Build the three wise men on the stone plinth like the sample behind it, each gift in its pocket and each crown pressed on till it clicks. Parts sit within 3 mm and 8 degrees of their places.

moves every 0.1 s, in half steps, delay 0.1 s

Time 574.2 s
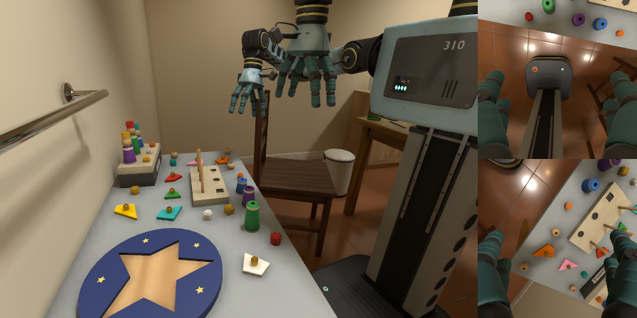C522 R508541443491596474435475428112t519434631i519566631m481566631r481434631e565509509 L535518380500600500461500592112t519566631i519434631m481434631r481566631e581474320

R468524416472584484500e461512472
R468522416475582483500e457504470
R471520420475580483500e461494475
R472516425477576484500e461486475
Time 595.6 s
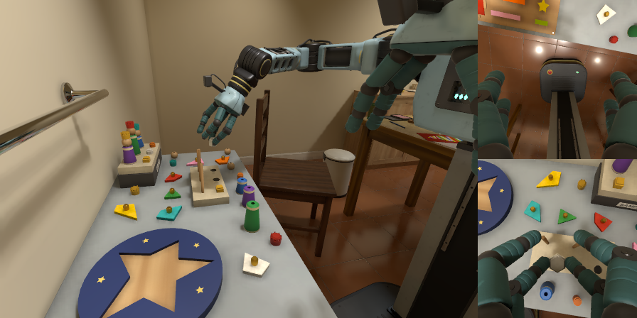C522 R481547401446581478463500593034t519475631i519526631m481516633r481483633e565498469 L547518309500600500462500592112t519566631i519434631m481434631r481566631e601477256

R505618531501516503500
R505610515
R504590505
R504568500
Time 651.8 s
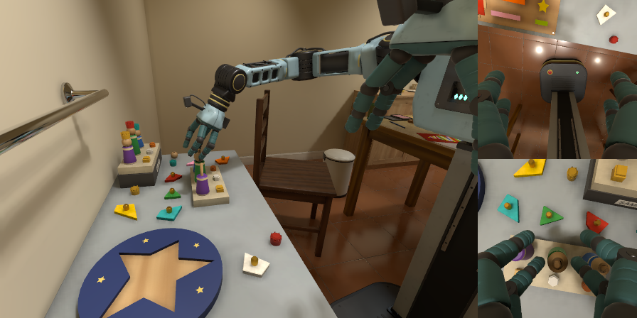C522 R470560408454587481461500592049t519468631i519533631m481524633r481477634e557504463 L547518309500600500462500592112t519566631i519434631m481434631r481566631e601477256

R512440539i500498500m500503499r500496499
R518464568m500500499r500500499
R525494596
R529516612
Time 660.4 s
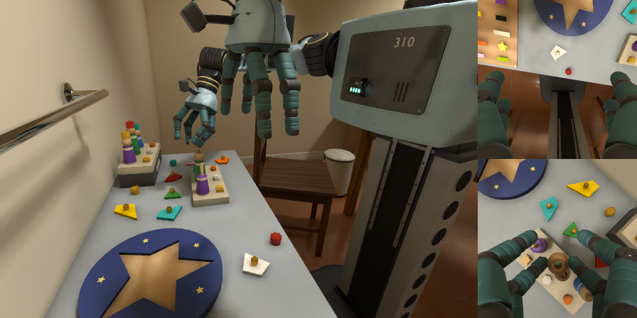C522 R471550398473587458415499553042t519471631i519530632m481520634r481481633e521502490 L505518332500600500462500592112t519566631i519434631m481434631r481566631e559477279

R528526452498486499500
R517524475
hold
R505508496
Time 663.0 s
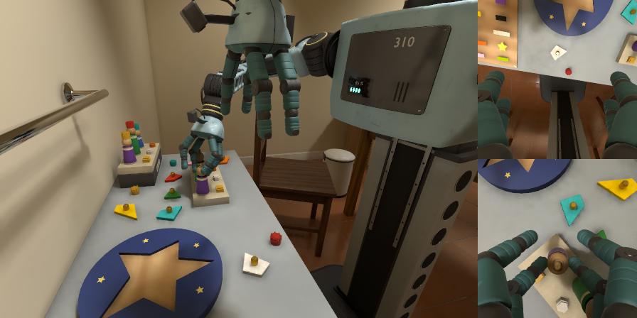C522 R475566390477586455411500546042t519471631i519530632m481520634r481481633e516509485 L505518332500600500462500592112t519566631i519434631m481434631r481566631e559477279

hold
Rm500497499r500503499
Rm500501500r500501500
Rt500498500i500502500m500502500r500498500
R503494499t500495500i500505500m500504500r500495500
R503472499t500497500i500503500m500504500
R500448500t500501500i500499500m500507499r500493499
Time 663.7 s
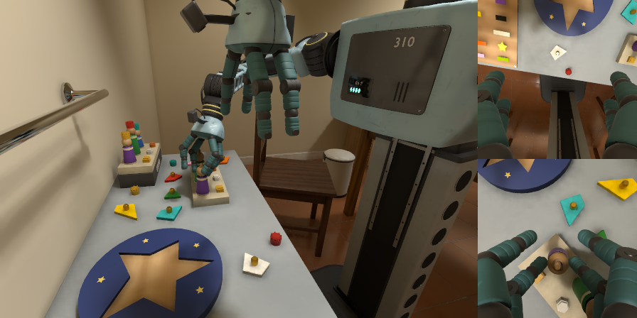C522 R475566390477586455411500546045t519469631i519531632m481522634r481479633e516509485 L505518332500600500462500592112t519566631i519434631m481434631r481566631e559477279

R496428500502498501500t500503500i500497500m500508498r500491498
R483422501504496500500m500505498r500494498
R456438504509488496500
R423458505516480493500m500500499
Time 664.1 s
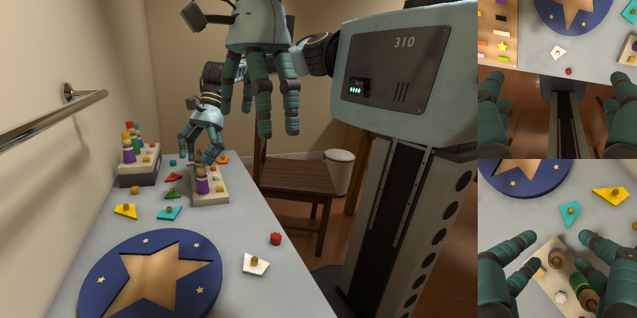C522 R474557390477587456411500545044t519470631i519531632m481530632r481471632e516507485 L505518332500600500462500592112t519566631i519434631m481434631r481566631e559477279

R394484507519472491500e443508436
R377504508524468491500r500501500
R369522509526466492500
R368536511526466495500
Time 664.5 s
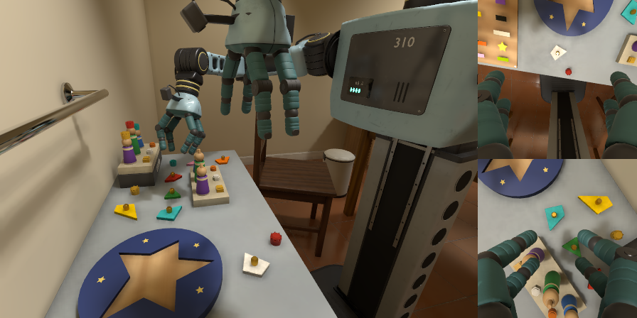C522 R460553391487591462406500534043t519470631i519530632m481530631r481470631e508508477 L505518332500600500462500592112t519566631i519434631m481434631r481566631e559477279

R373550511525466496500
R380562510526468499500
R396574511523472500500
R413582509521478501500
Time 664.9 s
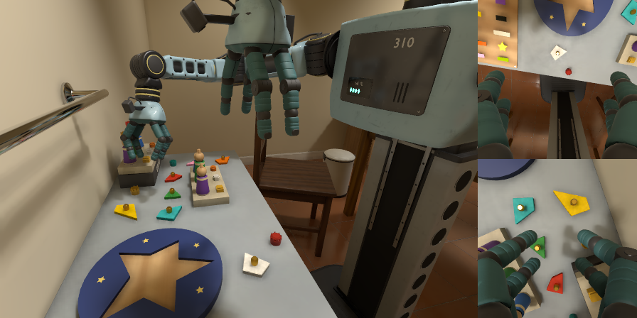C522 R442558393496596471402501518043t519470631i519530632m481530631r481471631e498510459 L505518332500600500462500592112t519566631i519434631m481434631r481566631e559477279

R439578508515484502500
R465568505511490504500
R484546504
R495526504
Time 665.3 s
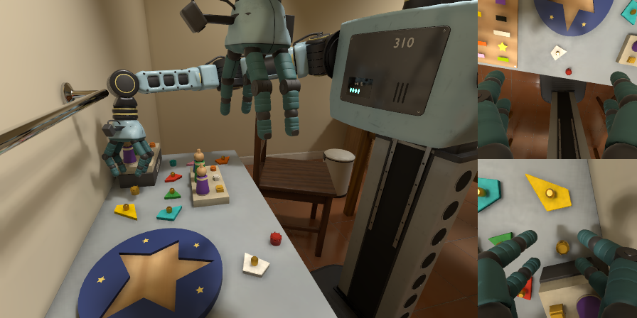C522 R428570394501598480400502505043t519470631i519530632m481530631r481471631e494512443 L505518332500600500462500592112t519566631i519434631m481434631r481566631e559477279

hold
hold
hold
hold
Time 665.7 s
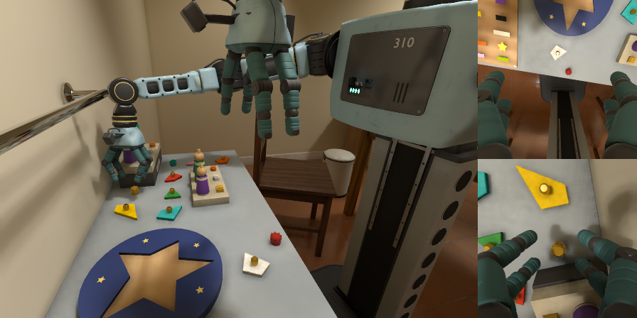C522 R426575395499598482400500504043t519470631i519530632m481530631r481471631e494513441 L505518332500600500462500592112t519566631i519434631m481434631r481566631e559477279

R501516498t500503499i500495499m500496499r500504499
R498534499t500506499i500490498m500490498r500510498
R499550497t500502500i500495499m500496499r500504499
R501554498i500501500m500501500r500498500
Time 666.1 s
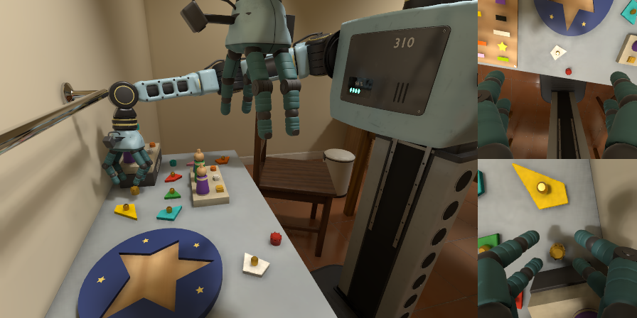C522 R426578395499598482400500504034t519474630i519525631m481525630r481476630e494514440 L505518332500600500462500592112t519566631i519434631m481434631r481566631e559477279

R503546499500500500500t500498501m500504501
R504536500r500496501
Rt500499500
hold
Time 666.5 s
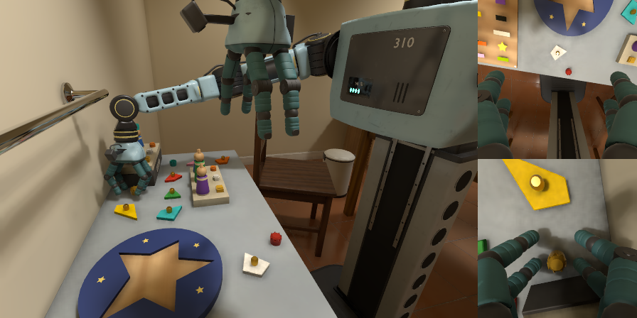C522 R426586395499598482400500504038t519473631i519527631m481527631r481473631e495517436 L505518332500600500462500592112t519566631i519434631m481434631r481566631e559477279

hold
hold
Rm500496500r500504500
Rm500497501r500503501
hold
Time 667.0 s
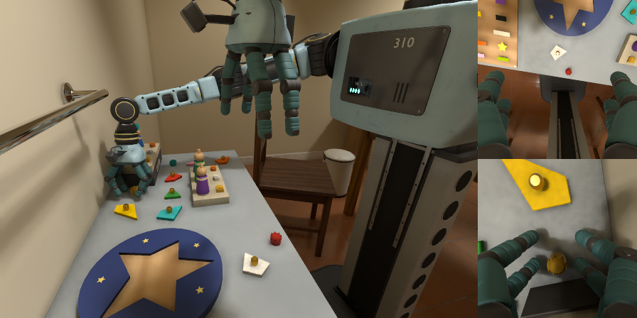C522 R426586395499598482400500504038t519472631i519527631m481526631r481474631e495517436 L505518332500600500462500592112t519566631i519434631m481434631r481566631e559477279

Rm500497501r500503501
hold
Rm500497501r500503501
Rm500497501r500503501
Rr500503501
Rm500496500r500504500
Rm500496500r500505500
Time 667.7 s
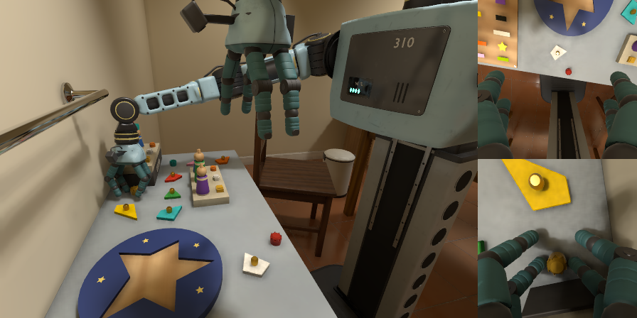C522 R426586395499598482400500504038t519472631i519527631m481521633r481479633e495517436 L505518332500600500462500592112t519566631i519434631m481434631r481566631e559477279

Rm500495499r500505499
Rr500505499
Rm500495499r500505499
hold
R503484499
R503460499
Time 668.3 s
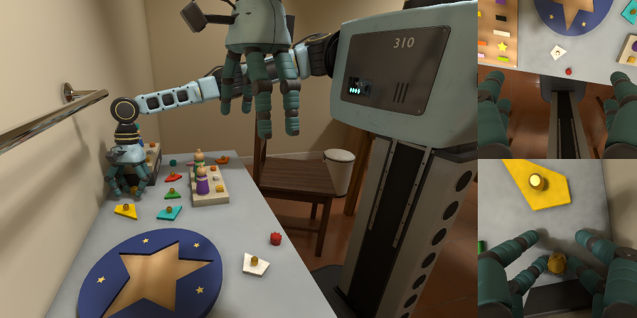C522 R426586395499598482400500504038t519472631i519527631m481519633r481481633e495517436 L505518332500600500462500592112t519566631i519434631m481434631r481566631e559477279

R507426500500504500500r500505499e494470529
R517396499500508500500e494460550
R534386497500518500500e499458569
R551392496500530500500
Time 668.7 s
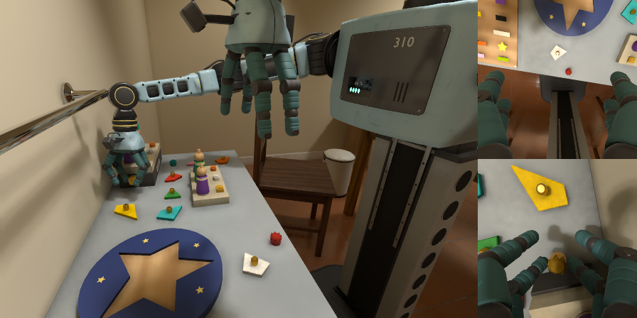C522 R427575394498598482400499507038t519472631i519527631m481519633r481481633e495514440 L505518332500600500462500592112t519566631i519434631m481434631r481566631e559477279

R567408493500540500500
R574426493499546497500
R578440493499548497500
R580452491499548497500
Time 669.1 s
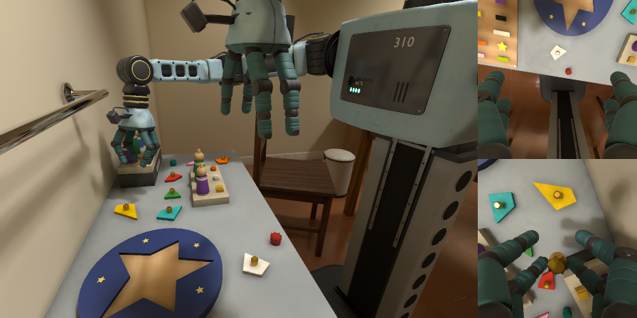C522 R436561393494598483404499527039t519472631i519527631m481519633r481481633e496509453 L505518332500600500462500592112t519566631i519434631m481434631r481566631e559477279

R580460491501548498500
R580466491501548498500
R578472493500548500500
R578476493498548499500
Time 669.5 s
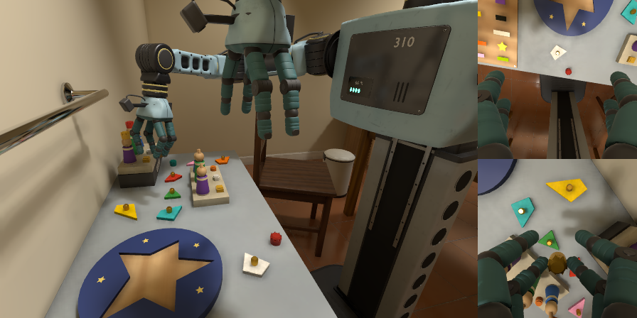C522 R448555392490598485414499551039t519472631i519527631m481519633r481481633e498507461 L505518332500600500462500592112t519566631i519434631m481434631r481566631e559477279

R580482494498550499500
R580486494499550497500
R580492494501548498500e507494516
R580498494501548498500
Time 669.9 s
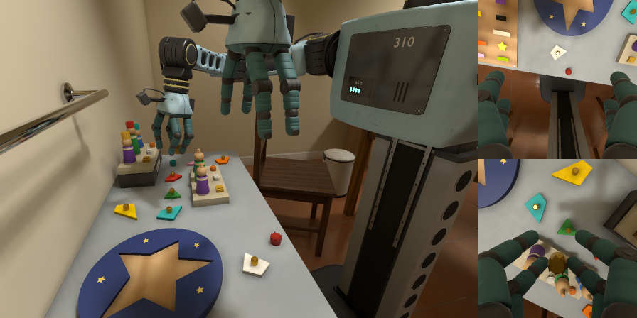C522 R460552391487598488431500572039t519472631i519527631m481519633r481481633e501507466 L505518332500600500462500592112t519566631i519434631m481434631r481566631e559477279

R573508494501544498500
R560516496501536498500
R541522497501524498500
R524524498498514499500
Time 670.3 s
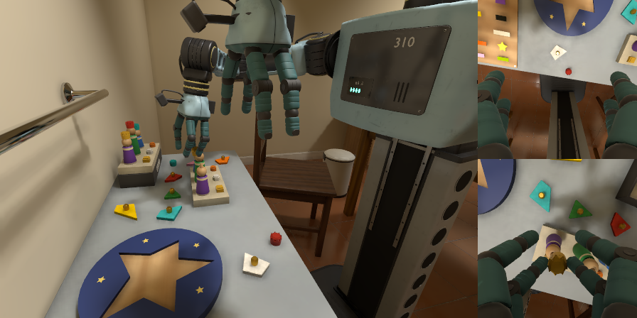C522 R471553391484598491449499586039t519472631i519527631m481519633r481481633e502507468 L505518332500600500462500592112t519566631i519434631m481434631r481566631e559477279

R513520498
hold
hold
hold
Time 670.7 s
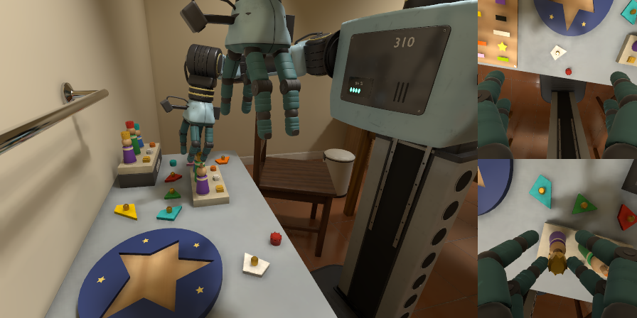C522 R473556390484598491453500588039t519472631i519527631m481519633r481481633e502508468 L505518332500600500462500592112t519566631i519434631m481434631r481566631e559477279

hold
R498502499
R494508499
R496516500
R498520499
R500522500
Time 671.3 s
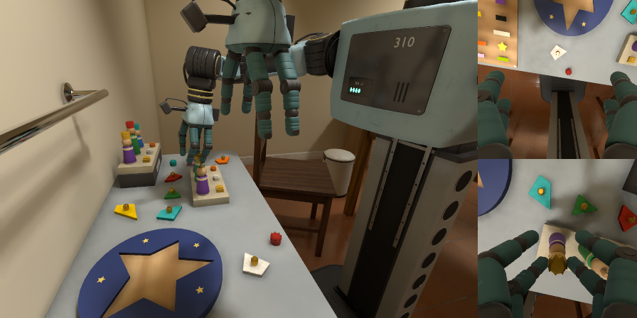C522 R472557390485598491453500588039t519472631i519527631m481519633r481481633e502509468 L505518332500600500462500592112t519566631i519434631m481434631r481566631e559477279

R503518499
R502514501
hold
hold
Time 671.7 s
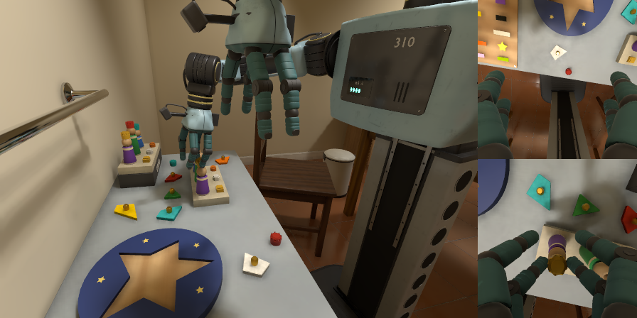C522 R472561390485598491453500588039t519472631i519527631m481519633r481481633e502510468 L505518332500600500462500592112t519566631i519434631m481434631r481566631e559477279

hold
Rm500497499r500504499
Rm500499500r500501500
Rt500499500i500501500m500501500r500499500
R502498501t500496500i500504500m500504500r500497500
R503490499t500497500i500503500m500505500r500496500
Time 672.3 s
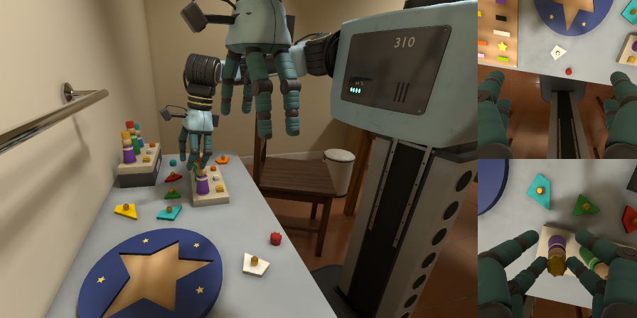C522 R472561390485598491453500588039t519472631i519527631m481519633r481480633e503510468 L505518332500600500462500592112t519566631i519434631m481434631r481566631e559477279

R503478499t500501500i500499500
R503470499i500498500m500509499r500492499
R503466499r500493498
R503474499m500505498r500495498
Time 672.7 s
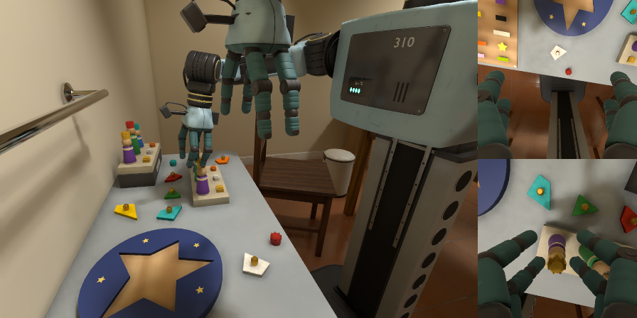C522 R472559390484598491453500588041t519471631i519528631m481524633r481476633e502509468 L505518332500600500462500592112t519566631i519434631m481434631r481566631e559477279

Rm500501499r500499498
hold
hold
hold
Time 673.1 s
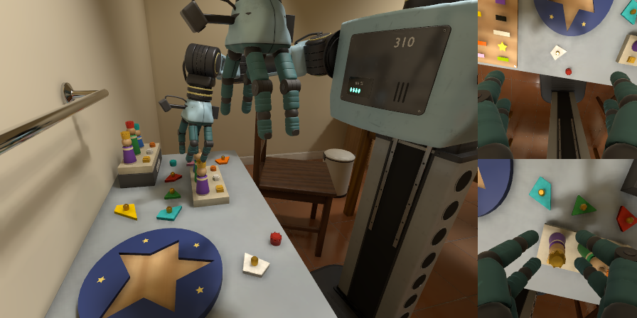C522 R472556390484598491453500588039t519472631i519528631m481528631r481472631e502508468 L505518332500600500462500592112t519566631i519434631m481434631r481566631e559477279

Rm500493500r500508500
Rm500487501r500511502
Rm500487501r500511501
Rm500487500r500513500
Rm500489499r500511499
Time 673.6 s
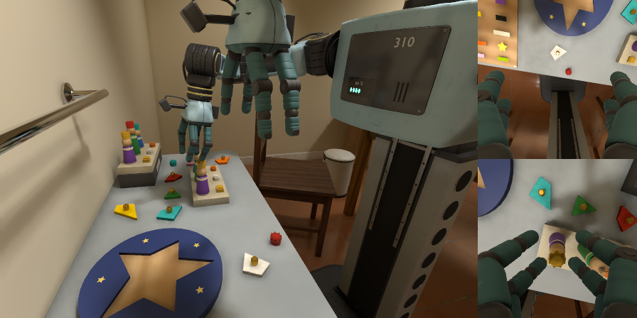C522 R472556390484598491453500588039t519472631i519528631m481519632r481481632e502508468 L505518332500600500462500592112t519566631i519434631m481434631r481566631e559477279

hold
hold
hold
hold
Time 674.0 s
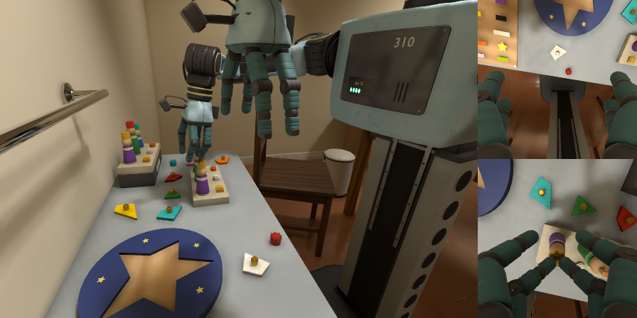C522 R472556390484598491453500588039t519472631i519528631m481508631r481491631e502508468 L505518332500600500462500592112t519566631i519434631m481434631r481566631e559477279

R502506501
R502512501
R502520501
R503522499
R503524499
